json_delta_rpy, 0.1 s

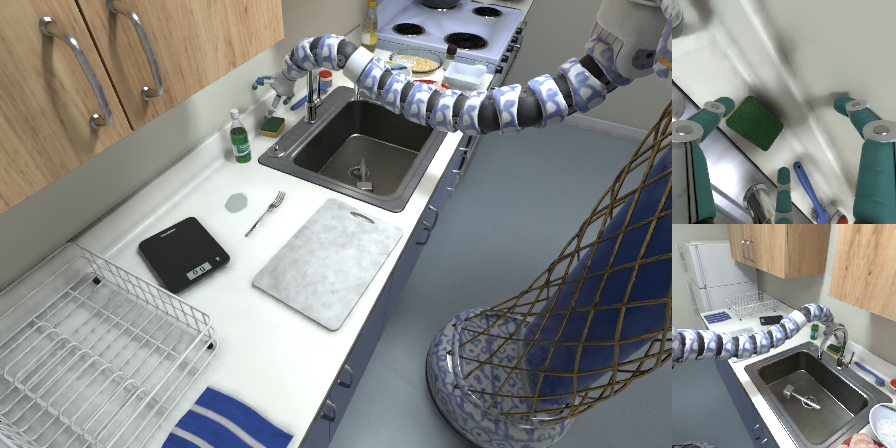R 1035 -437 982, 58 -18 -79, 12 -94 31, 122, tips 0 -69 147, 60 35 147, -59 34 147. Camera 579 745 1677, 12 -67 -73, -98 -19 2

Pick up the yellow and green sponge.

{"arm": {"position": {"x": 0.2, "y": 0.5, "z": 0.0}}}
